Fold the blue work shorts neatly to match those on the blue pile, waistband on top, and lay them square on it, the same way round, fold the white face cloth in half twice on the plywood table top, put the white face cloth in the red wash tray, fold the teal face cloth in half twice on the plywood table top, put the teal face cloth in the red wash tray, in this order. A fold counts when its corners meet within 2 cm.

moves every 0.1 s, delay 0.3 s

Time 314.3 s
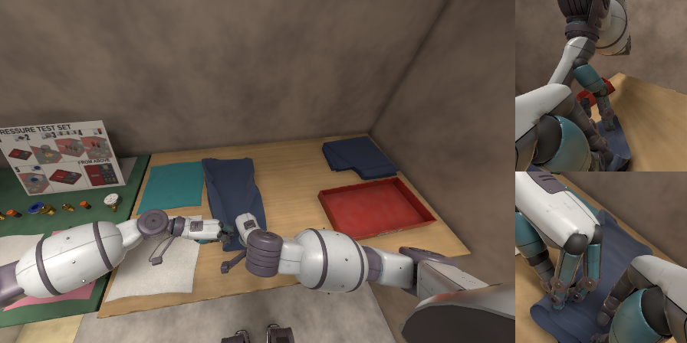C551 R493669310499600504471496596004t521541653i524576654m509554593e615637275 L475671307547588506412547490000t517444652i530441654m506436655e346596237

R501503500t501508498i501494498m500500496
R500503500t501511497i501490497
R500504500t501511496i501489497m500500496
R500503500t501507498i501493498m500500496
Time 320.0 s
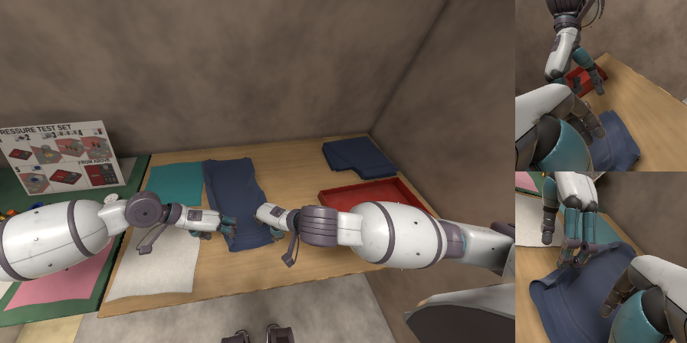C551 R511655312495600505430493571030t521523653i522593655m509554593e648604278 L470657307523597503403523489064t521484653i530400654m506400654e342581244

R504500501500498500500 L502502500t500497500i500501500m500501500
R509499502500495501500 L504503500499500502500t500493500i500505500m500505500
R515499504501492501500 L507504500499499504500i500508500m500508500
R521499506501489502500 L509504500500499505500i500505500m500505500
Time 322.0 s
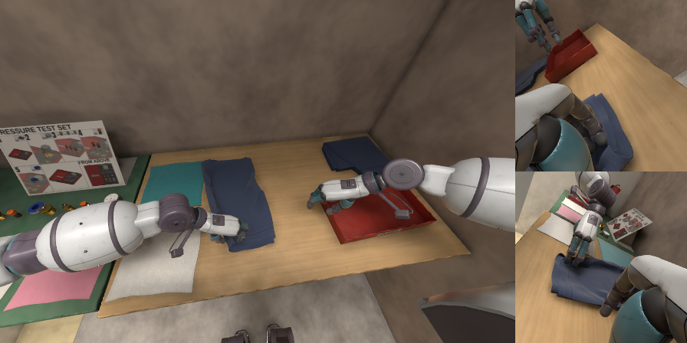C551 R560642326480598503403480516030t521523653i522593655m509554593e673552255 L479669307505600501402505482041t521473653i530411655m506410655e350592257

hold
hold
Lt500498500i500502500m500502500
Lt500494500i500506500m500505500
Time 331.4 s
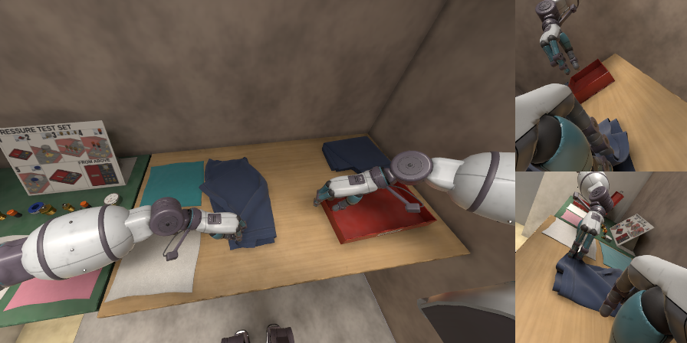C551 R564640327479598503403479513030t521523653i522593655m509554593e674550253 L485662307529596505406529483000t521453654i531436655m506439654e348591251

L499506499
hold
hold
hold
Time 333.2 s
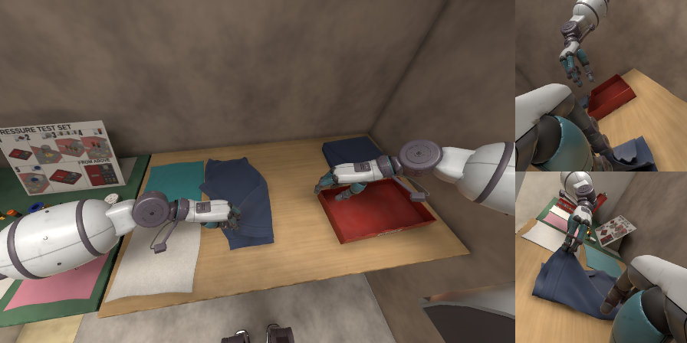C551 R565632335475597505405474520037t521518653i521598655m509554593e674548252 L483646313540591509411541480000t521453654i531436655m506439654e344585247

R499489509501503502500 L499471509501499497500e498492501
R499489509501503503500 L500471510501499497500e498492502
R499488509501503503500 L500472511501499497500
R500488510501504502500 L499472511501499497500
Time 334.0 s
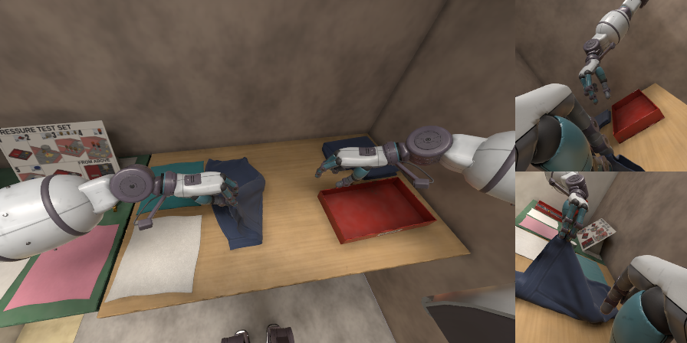C551 R565622343469595509409468528037t521518653i521598655m509554593e675547251 L483621321547588512415548478000t521453654i531436655m506439654e341577248

R497487508502504502500 L500472513501499497500e500492507
R497487508501503503500 L499473513501499498500
R497487508501503503500 L499472514501499498500
R497487509501504503500 L499472514501499497500
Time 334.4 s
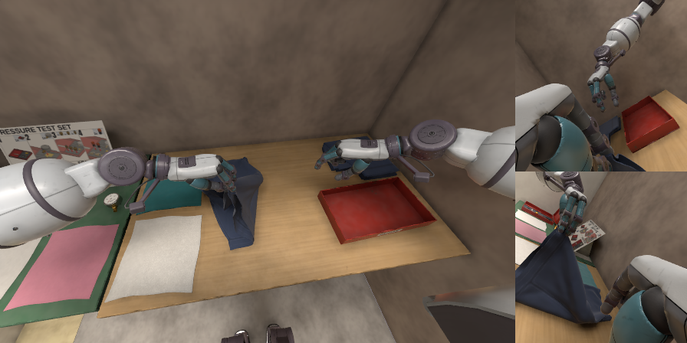C551 R563616347466593513412464532037t521518653i521598655m509554593e675546251 L483609327549586513417551477000t521453654i531436655m506439654e341575250

R496487509501504502500 L499473514501499497500
R495487508502503502500 L499473514501499498500
R495486508502503503500 L499472515501499498500
R496486508501504503500 L499472514501499497500e502493509
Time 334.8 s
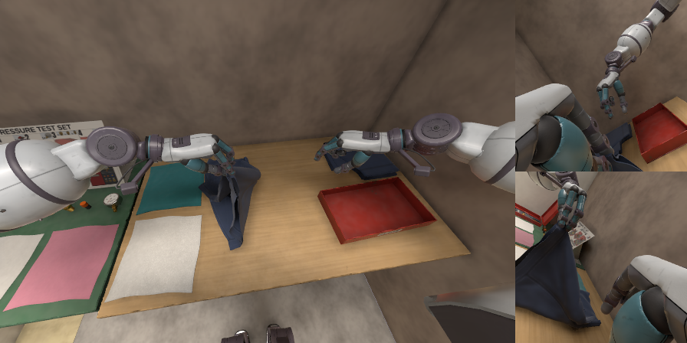C551 R562611351463592516415460536037t521518653i521598655m509554593e675546251 L483597333552584515419554476000t521453654i531436655m506439654e342572254

R496487509501504502500 L499473514501499497500
R495488508501503502500 L499472514501498498500
R495488508502503503500 L499473514501499498500
R495488509502504503500 L499472514501499497500
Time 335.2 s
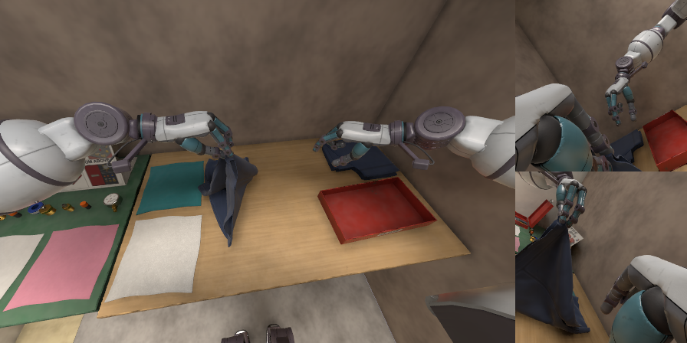C551 R560605354461590519419457539037t521518653i521598655m509554593e675546252 L482586339555582517421557476000t520453654i531436655m506439654e343570257

R494488509501504503500 L499472514501499497500
R494488509501503502500 L499472513501499498500e502491510
R494489508501503502500 L499473513501499498500
R494490508502504503500 L499471512501499497500
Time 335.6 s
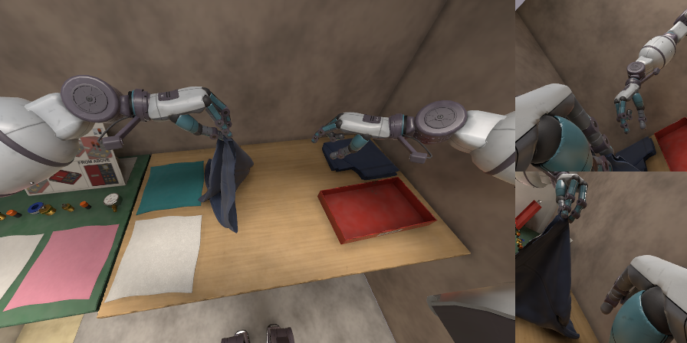C551 R558599358459588523422453542037t521518653i521598655m509554593e674547253 L482574345557580518424560475000t520453654i531436655m506439654e344568262

R494490508502504503500 L499471512501498497500
R494490508501503502500 L498471511
R494490508501503502500 L499472510501499498500
R494491509502503502500 L499471511e504491510
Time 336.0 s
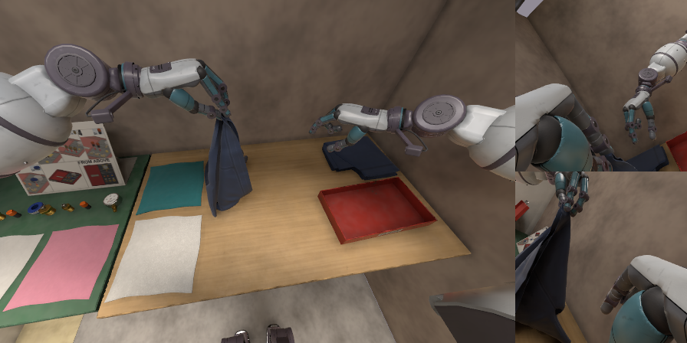C551 R555594362457586526426450545037t521518653i521598655m509554593e674548255 L482562351559578520426563475000t520453654i531436655m506439654e345565266

R493491509502503502500 L499471511501499498500e504489510
R492491509502503502500 L500470510501499498500e504489510
R492493508502503502500 L500472509500499498500e504491511
R491492508502503502500e498500508 L499470509501499498500e504490511
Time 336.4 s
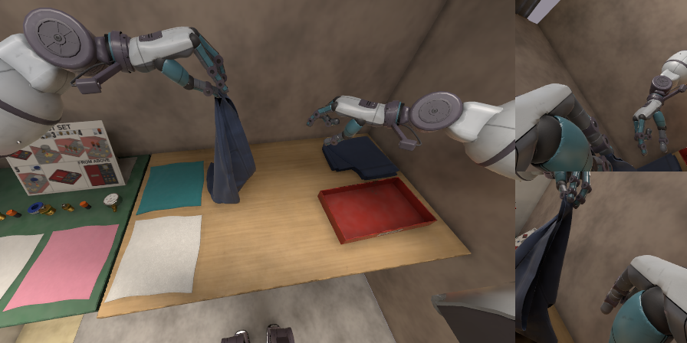C551 R553590366456584530430446547037t521518653i521598655m509554593e673549257 L481550356561576522428565474000t520453654i531436655m506439654e347562271

R490492508502502502500 L499471509e505491511
R490491509502502502500 L499470509501499498500e506490511
R490493508501503502500 L499469509e505489510
R489494508501503502500 L499471508501499498500e506489511
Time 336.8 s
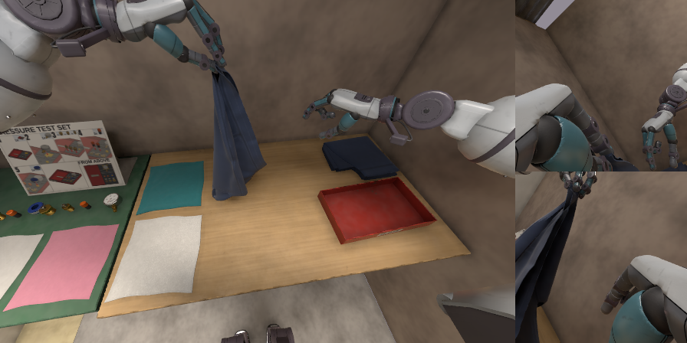C551 R549587370455582534434443549037t521518653i521598655m509554593e672550261 L481538360563575523430567474000t520453654i531436655m506439654e349558275

R489492508502503502500 L499469508e506489511
R489493508502503502500 L499471508501500498500e506489511
R489493508502503502500 L500470508501499498500
R489495508502502502500 L500473507
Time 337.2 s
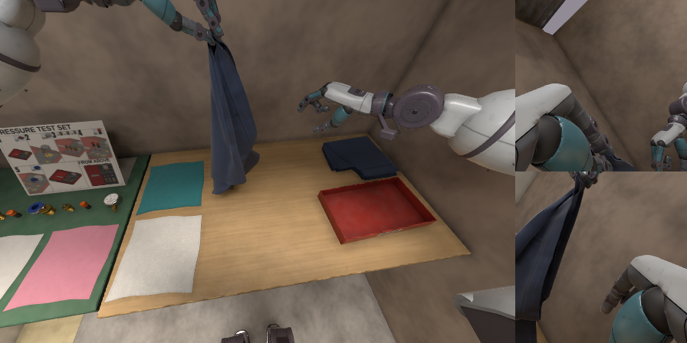C551 R544583374453580537437440550037t521518653i521598655m509554593e671551265 L481525364564573524432568474000t520453654i531436655m506439654e351553280

R490495507502502502500 L500474506501499499500
R492496505 L499481505
R495497504501501501500 L499486503500500499500
R498498502 L500492501
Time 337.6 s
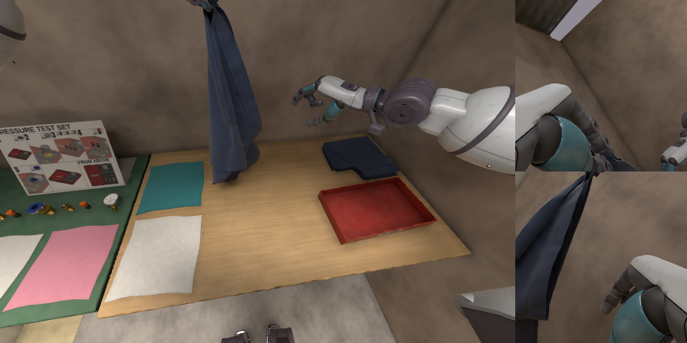C551 R539580377452578541441437551037t521518653i521598655m509554593e669554270 L481513368565572525433570474000t520453654i531436655m506439654e354548284

hold
hold
hold
hold
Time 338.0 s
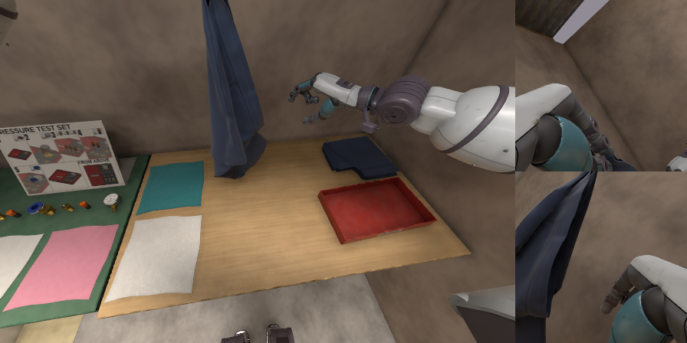C551 R537579379452577542443436551037t521518653i521598655m509554593e668556273 L481506369566571525434570474000t520453654i531436655m506439654e355546287

hold
hold
hold
hold
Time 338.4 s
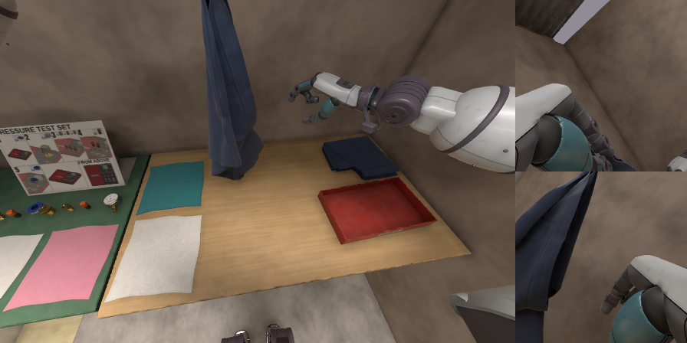C551 R537579379452577542443436551037t521518653i521598655m509554593e668556273 L481506369566571525434571474000t520453654i531436655m506439654e355546287

hold
hold
hold
hold
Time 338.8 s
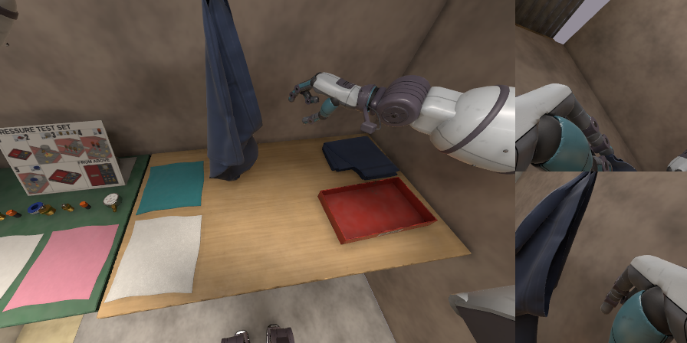C551 R537579379452577542443436551037t521518653i521598655m509554593e668556273 L481506369566571525434571474000t520453654i531436655m506439654e355546287

hold
hold
hold
hold
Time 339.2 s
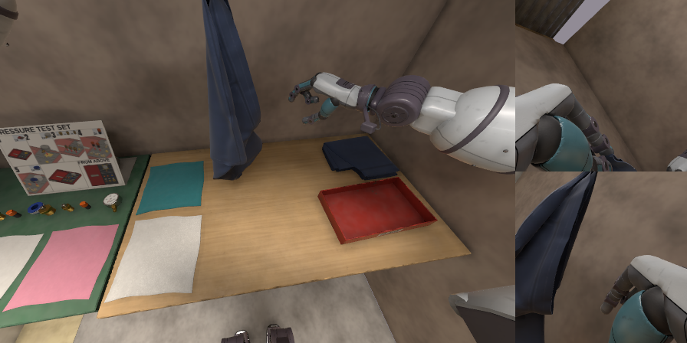C551 R537579379452577542443436551037t521518653i521598655m509554593e668556272 L481506369566571525434571474000t520453654i531436655m506439654e355546287

hold
hold
hold
hold
